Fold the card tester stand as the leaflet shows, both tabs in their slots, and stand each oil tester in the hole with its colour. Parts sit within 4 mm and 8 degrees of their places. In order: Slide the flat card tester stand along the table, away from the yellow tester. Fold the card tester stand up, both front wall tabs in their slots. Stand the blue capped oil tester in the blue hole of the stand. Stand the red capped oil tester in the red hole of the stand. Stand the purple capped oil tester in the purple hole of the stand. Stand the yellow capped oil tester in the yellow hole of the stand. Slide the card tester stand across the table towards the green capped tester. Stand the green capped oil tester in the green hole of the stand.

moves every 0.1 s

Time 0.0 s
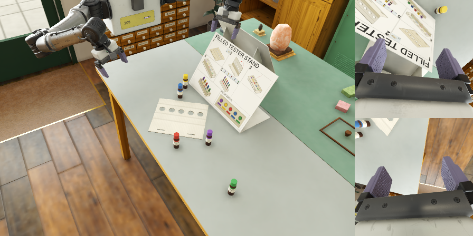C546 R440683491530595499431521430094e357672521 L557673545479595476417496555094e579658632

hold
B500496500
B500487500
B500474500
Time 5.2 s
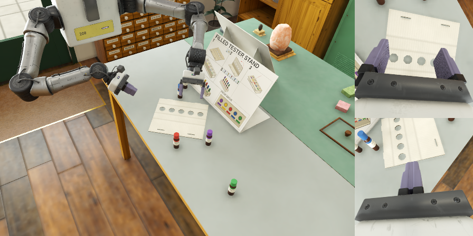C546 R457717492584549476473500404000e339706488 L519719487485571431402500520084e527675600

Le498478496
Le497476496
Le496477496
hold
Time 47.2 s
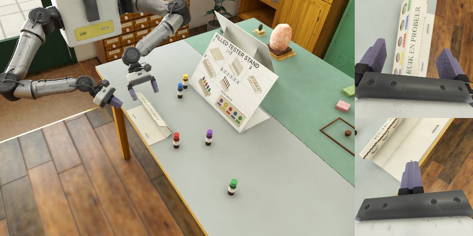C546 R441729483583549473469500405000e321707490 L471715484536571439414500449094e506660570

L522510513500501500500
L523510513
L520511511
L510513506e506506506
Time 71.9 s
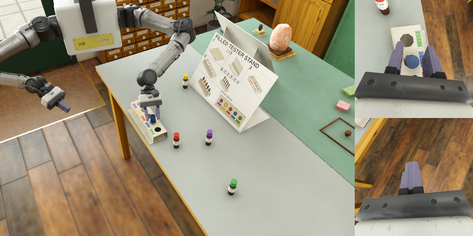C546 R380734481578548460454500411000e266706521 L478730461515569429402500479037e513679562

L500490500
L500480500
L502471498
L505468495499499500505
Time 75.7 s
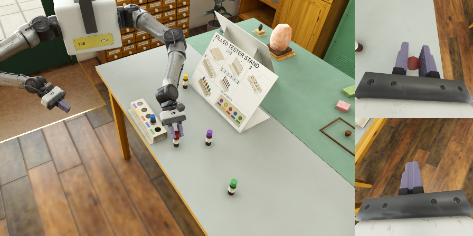C546 R380734481578548460454500411000e266706521 L505726435525560424405500469022e502685550

L500460500
L497457504500499500500
L491460510
L482467521500497500500e510473515
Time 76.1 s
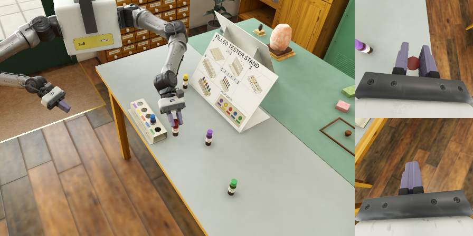C546 R380734481578548460454500411000e266706521 L503709437525560424405500468022e503676553

L475477531500495500500e513474518
L469488537500494500500e513480518
L466496539500494501500e512486517
L464501541501494500500e509489514
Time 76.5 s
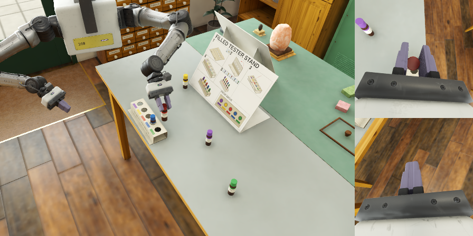C546 R380734481578548460454500411000e266706521 L491702452531560426408500461022e509667561

L464504541501494500500e506491510
L466509538500494500500e503494506
L470514534500495500500e501498502
L479523524501496500500e500505498
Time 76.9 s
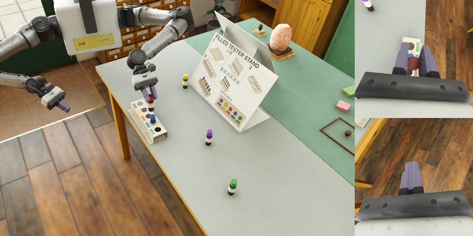C546 R380734481578548460454500411000e266706521 L477706469537560429411500453022e511665564

L489529512e500512495
L496528504e500514495
L499521501e501511497
L500511500e500505498
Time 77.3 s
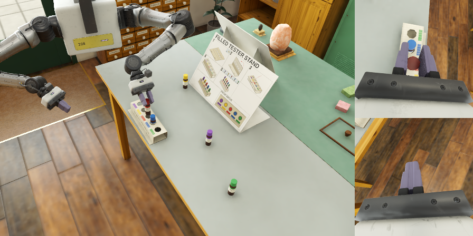C546 R380734481578548460454500411000e266706521 L474716472539560430412500452022e511669562

hold
hold
L500500500
hold
L501502500
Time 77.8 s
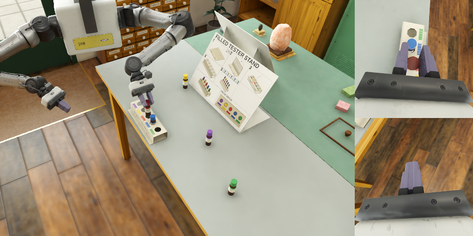C546 R380734481578548460454500411000e266706521 L474717472539560430412500452022e511670562

L501503499
L501506499
L500509500
L500513500
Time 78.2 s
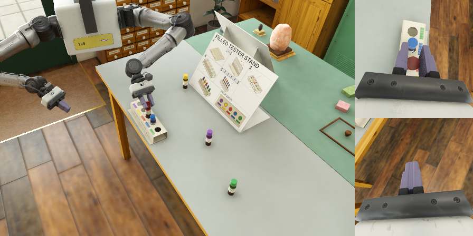C546 R380734481578548460454500411000e266706521 L474720472539560430412500452022e511671561

L500516500
L500518500
L500517500
L500515500
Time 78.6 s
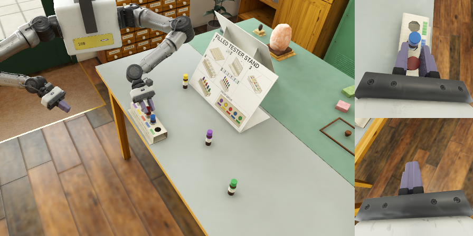C546 R380734481578548460454500411000e266706521 L474728472539560430412500452022e511676560

L500510500500500500515e499504498
L500505500e499500499
Le500500500
hold
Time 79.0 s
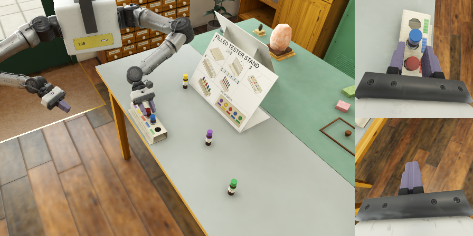C546 R380734481578548460454500411000e266706521 L474730472539560430412500452037e511677560

hold
hold
L500498500
L500489500
L501477500
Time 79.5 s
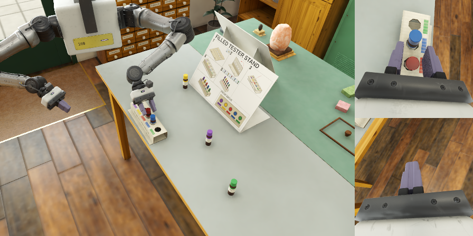C546 R380734481578548460454500411000e266706521 L474728472539560430412500452037e511676560

L505466497499500500500e502479508
L513463493499500500504
L530474485499500499500
L546489478498500499507
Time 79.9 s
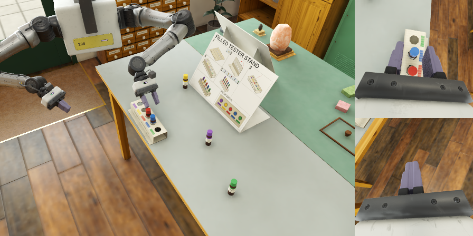C546 R380734481578548460454500411000e266706521 L480714468539559429412500452041e512669563

L554499475497501499500
L555501474497501498503e506507505
L554502474497500498500
L553503474497500499503
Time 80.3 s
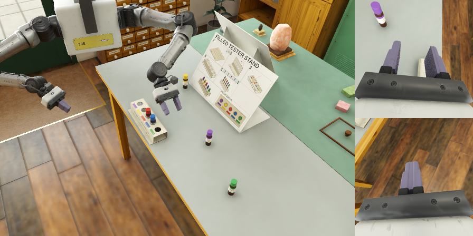C546 R380734481578548460454500411000e266706521 L503714457540556427412500452047e515673565

L554504474497501499500
L554503474497501498503
L554503474497500498500e489512484
L552503475497500498500e485513482
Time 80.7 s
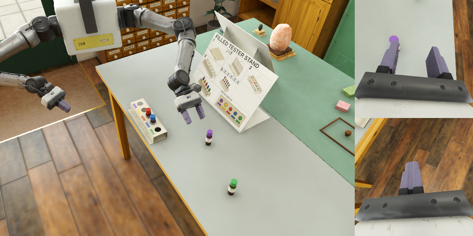C546 R381734481578548460454500411000e266706521 L527716446540553425412500453053e512678561

L542502479e483514481
L530503485498501499500e485514483
L516501492
hold
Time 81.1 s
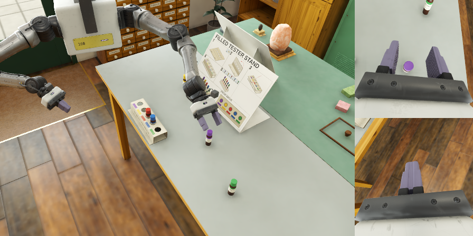C546 R380734481578548460454500411000e266706521 L541716440540550423411500454053e507683555

hold
hold
hold
hold
L499501499
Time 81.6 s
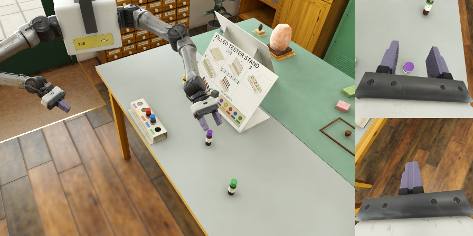C546 R380734481578548460454500411000e266706521 L541716439540550423411500454053e506683555

hold
hold
hold
L502511501500499500500
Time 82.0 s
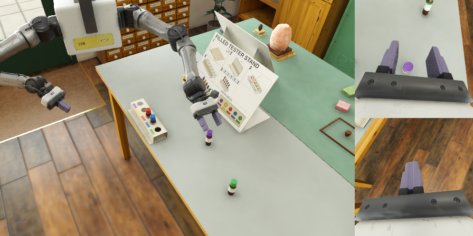C546 R380734481578548460454500411000e266706521 L540717439540550423411500454053e506684554

L502521501501499500496
L501525501
L501522501500499500493
L501520501
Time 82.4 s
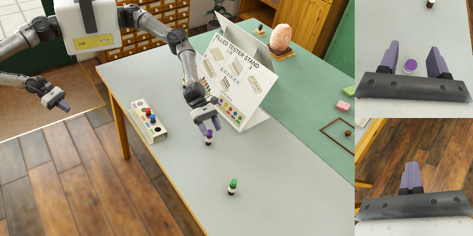C546 R380734481578548460454500411000e266706521 L541726440541550424412500452052e506688553

L500515500
L500508500
hold
hold
L500500500500500500460
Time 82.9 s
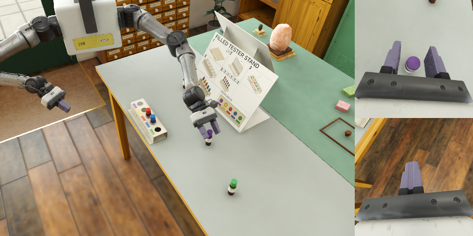C546 R380734481578548460454500411000e266706521 L541730440541550424412500452046e505691553

L500500500500500500460
L500500500500500500460
hold
hold
L500500500500500500461
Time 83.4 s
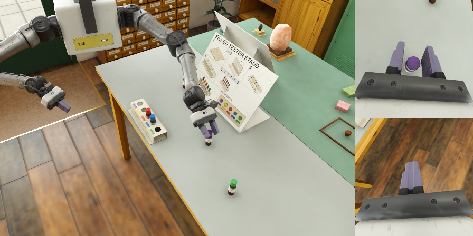C546 R380734481578548460454500411000e266706521 L541730440541550424412500452030e505691553

hold
hold
hold
hold
L500495500
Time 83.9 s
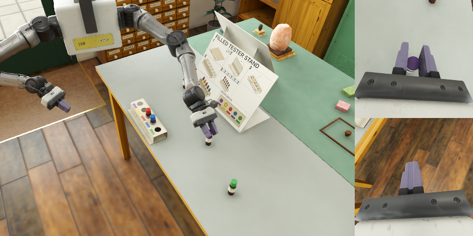C546 R380734481578548460454500411000e266706521 L541730440541550424412500452022e505691553

L500486500
L499474500
L498464501
L490463507
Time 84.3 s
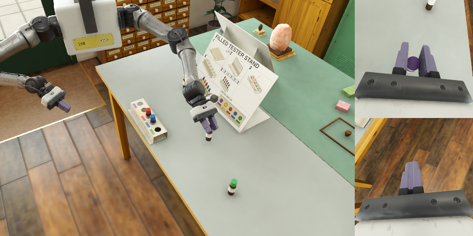C546 R380734481578548460454500411000e266706521 L541720440541550424412500452022e506685554

L475472516500501500500e518471522
L463484525
L457494529
L454500530
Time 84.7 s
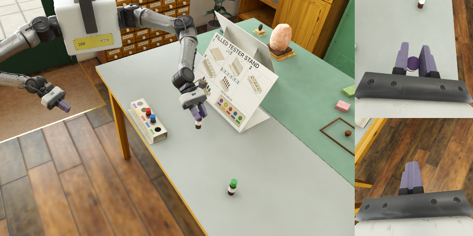C546 R381734481578548460454500411000e266706521 L527712449541550424412500453022e515676565

L453502529500501500500
L454502529e509493514
L454502530e506492511
L454503530501501500500
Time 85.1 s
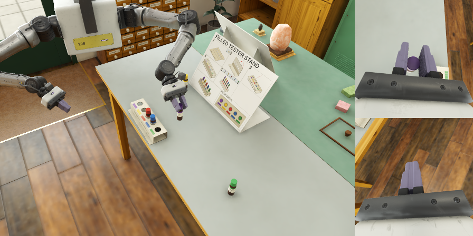C546 R380734481578548460454500411000e266706521 L507712462540550423411500454022e519673571

L454503530
L453502529500501501500
L453502529e497495497
L453503529e494494493
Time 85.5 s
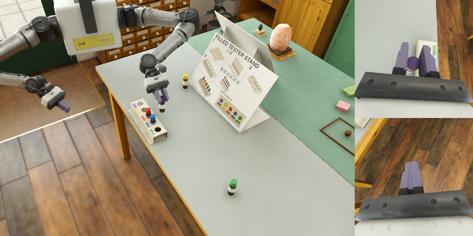C546 R380734481578548460454500411000e266706521 L487713475539550423411500455022e520671573

L453502529e492494490
L453503530501501500500e490496488
L453503530e488496485
L462506524e489499485
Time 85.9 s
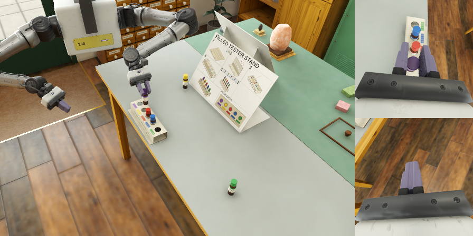C546 R380734481578548460454500411000e266706521 L470713486538550423410500456022e516669568

L478511513500500500500e492503488
L492512504
L498506501
hold
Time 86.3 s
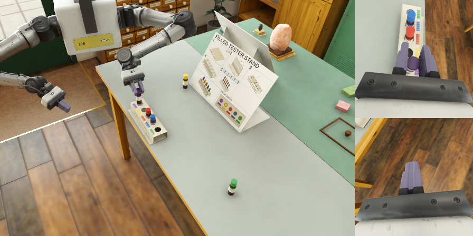C546 R380734481578548460454500411000e266706521 L462717492539550422410500456022e513671564

hold
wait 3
L501500500
hold
hold
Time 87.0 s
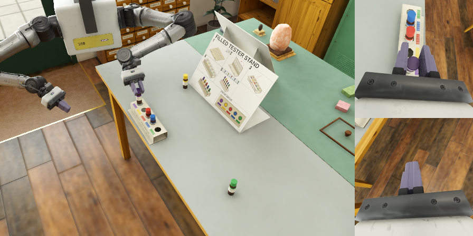C546 R380734481578548460454500411000e266706521 L462717492538550422410500456022e513671564

hold
L501501501
L502503502
L501507502
L500510501
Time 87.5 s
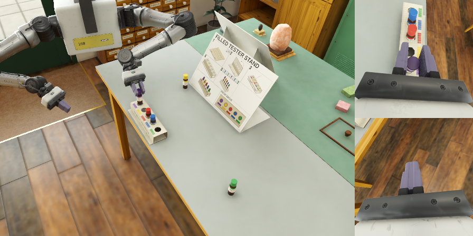C546 R380734481578548460454500411000e266706521 L463718492538550423410500456022e514672565

L500513500
L500516499
L500517500
L500517500e498508496
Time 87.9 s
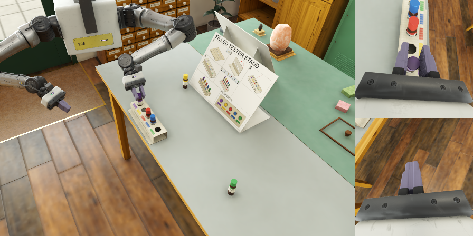C546 R380734481578548460454500411000e266706521 L463726492538550423410500456022e514676563

L500514500e497505496
L500510500500500500515
L500505500
L500502500
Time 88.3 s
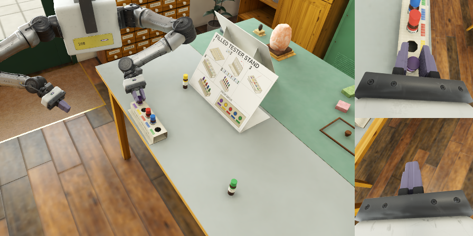C546 R380734481578548460454500411000e266706521 L463729492538550422410500456023e513678562

hold
hold
hold
L500498500
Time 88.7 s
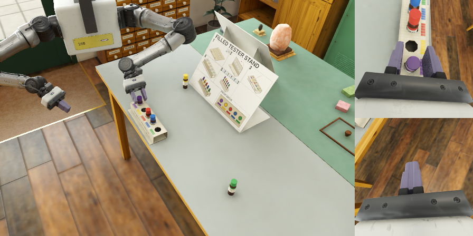C546 R380734481578548460454500411000e266706521 L463729492538550422410500456037e513678562

L500489500
L501478501
L504468503500499500500
L509464506501496501503e504478512
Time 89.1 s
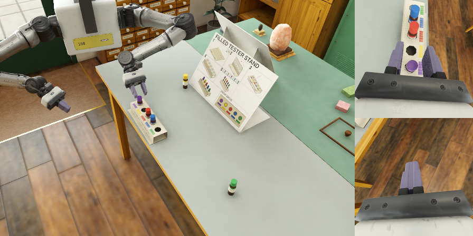C546 R380734481578548460454500411000e266706521 L464719493539550423411500454037e514674565

L519473515502490502500e508482516
L529486523502485503505e513491520
L535497528502483504500e515499522
L535501528502482504500e515501522
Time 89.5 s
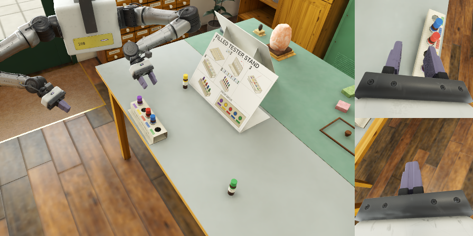C546 R380734481578548460454500411000e266706521 L476713503552555434423497437042e519669573

L535503528503482504500e514503522
L535503528503482504504e514504523
L535502529503482503500e514504524
L535503529503482503500e513505525
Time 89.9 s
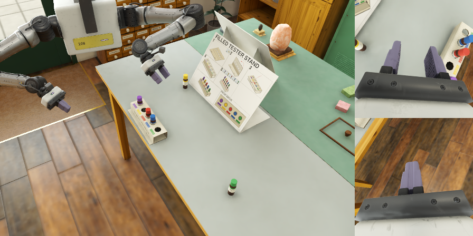C546 R380734481578548460454500411000e266706521 L491714515564560452442497419046e525670583

L534502529503482504500e512505526
L534502529503482504505e512505527
L534502528502482503500e511505527
L534503528502482503500e510506527
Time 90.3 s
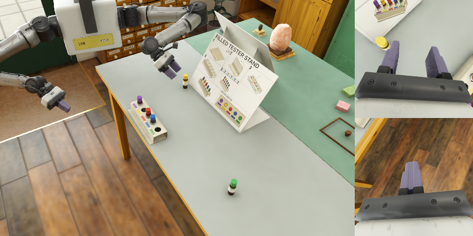C546 R380734481578548460454500411000e266706521 L506716527570565472466497406051e531673595

L533502529503482504500
L532502528503483504503
L526502523502486503500
L518501517502490502500
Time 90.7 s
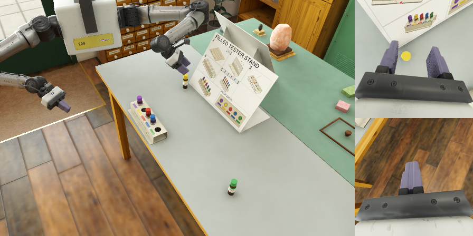C546 R381734481578548460454500411000e266706521 L518716538571570491488499401054e534676606

L509500508501494501500
L503500502
hold
hold
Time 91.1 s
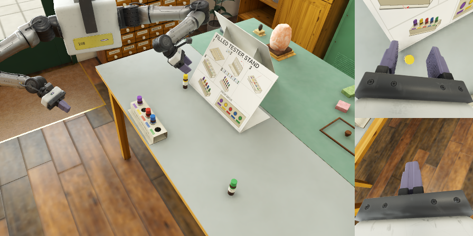C546 R380734481578548460454500411000e266706521 L519716539571570494491500400054e535676608

L501511501
L502521501500500500495
L501525501
L500523500500500500492e500505497
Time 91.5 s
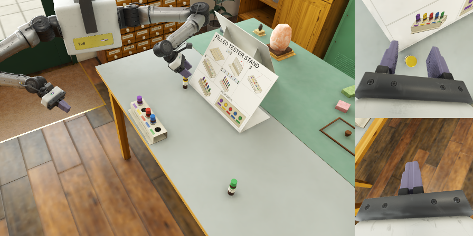C546 R380734481578548460454500411000e266706521 L520725540571570494491500400052e535679608

L500519500
L501515500
L500509500
hold
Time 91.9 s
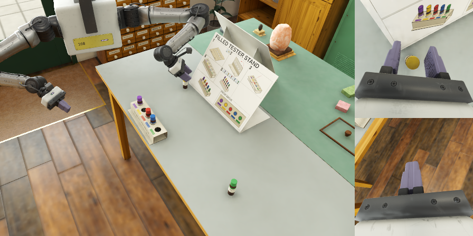C546 R380734481578548460454500411000e266706521 L520730540571570494491500400046e535681607

hold
L500500500500500500460
L500500500500500500460
L500500500500500500460
hold
L500500500500500500464
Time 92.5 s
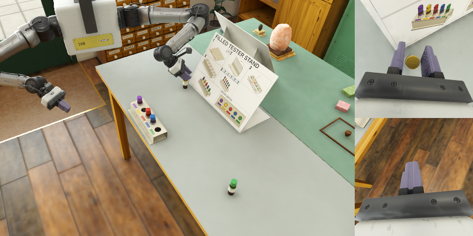C546 R380734481578548460454500411000e266706521 L520730540571570494491500400027e535681607

hold
hold
hold
L500498500
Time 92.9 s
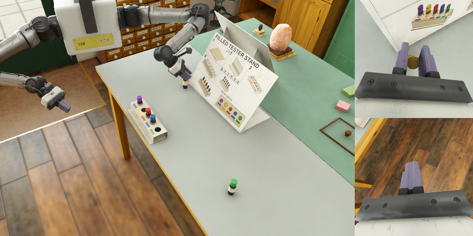C546 R380734481578548460454500411000e266706521 L520730540571570494491500400022e535681607

L500490500
L500480500
L499468498500501500500
L495461494500503500500
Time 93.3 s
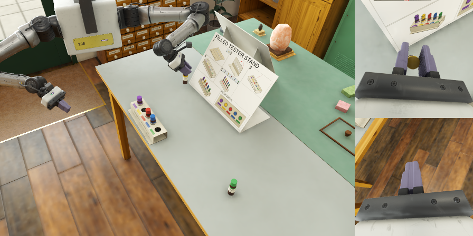C546 R380734481578548460454500411000e266706521 L519720539571570493490500401022e535679608

L485467482500509500500e495482488
L475479471500514499500e493482477
L469490464500517499500
L467497463500518500500
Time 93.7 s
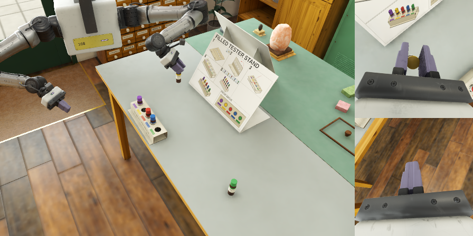C546 R380734481578548460454500411000e266706521 L509712527568570478470500405022e532672599

L466501463500519500500
L467502463500519500500
L466501463499519501500e487494472
L466501463499519501500e486493473
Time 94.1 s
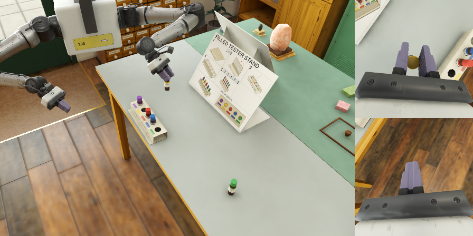C546 R380734481578548460454500411000e266706521 L496712513561570463448500415022e527670586

L466501463500519500500
L466502463500519500500
L466501463500519500500
L466501464500519500500e484499476
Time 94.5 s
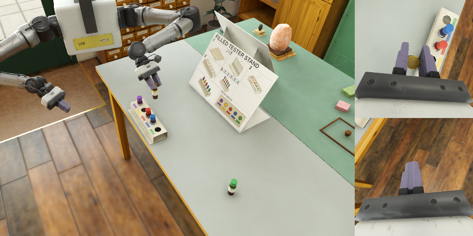C546 R380734481578548460454500411000e266706521 L479713495547570446424501435022e520669574

L466501464499519500500e484499477
L468502466499518500500e485501479
L478508476500513501500
L489512488500506501500
